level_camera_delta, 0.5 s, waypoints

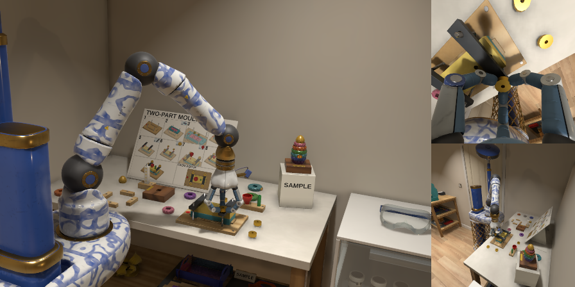R 49 641 1365, 0 100 0, 3 0 -100, 22, tips 0 -19 132, 16 9 131, -16 9 131. Base. Camera 708, 1 29 96, 100 -4 0

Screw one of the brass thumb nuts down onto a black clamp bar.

R500499500499633500485t500504498i495497497m505495496 B500500500
